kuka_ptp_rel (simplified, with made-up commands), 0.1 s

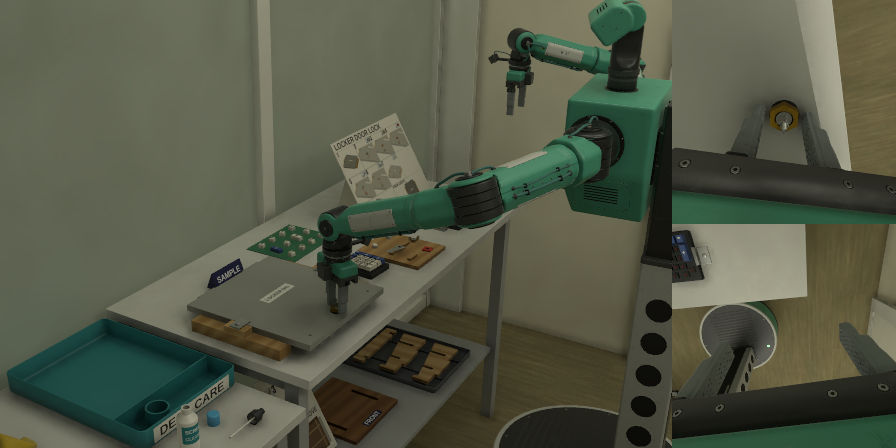R joints 96 82 -77 120 -79 105 -140, 434 -428 1187, 0 1 -100, 0 -100 -1, 110. L joints 88 73 -109 85 -89 68 72, 552 573 925, 0 1 -100, -86 51 0, 39. Torso joints 721. Base. Camera -286 2186 1887, 43 -82 -38, -89 -46 0

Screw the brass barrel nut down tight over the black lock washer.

R: PTP_REL {A1 0.04, A2 -0.05, A3 0.02, A4 -0.04, A5 0.03, A6 0.06, A7 0.02}
L: PTP_REL {A1 -0.05, A2 -0.03, A3 0.11, A4 -0.06, A5 0.02, A6 0.11, A7 1.71}
L: GRIP(20.0)
